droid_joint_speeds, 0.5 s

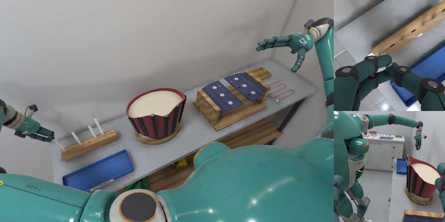R joints 46 61 12 72 143 -115 25, 400 -346 413, -22 96 -16, 97 24 10, 126, tips 0 -75 146, 12 74 147, -12 74 147. L joints 77 84 -75 57 -61 77 -129, 514 540 179, 12 -25 -96, -46 -87 17, 0, tips 0 4 144, 12 -5 146, -12 -4 144. Torso joints 470. Base. Camera -42 191 804, 64 -17 -75, -31 -95 -4

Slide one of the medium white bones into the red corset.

[0.00, 0.00, 0.00, 0.00, 0.00, 0.00, 0.00, 0.00, 0.000, 0.000, 0.000, 0.000, 0.000, 0.000, 0.000, 0.000, 0.000, 0.24, 0.13, 0.08, 0.14, -0.08, 0.26, 0.21, 1.00, 0.000, 0.000, 0.000, 0.000, 0.000, 0.000, 0.000, 0.000, 0.000, 0.000, 0.000, 0.000, 0.000]
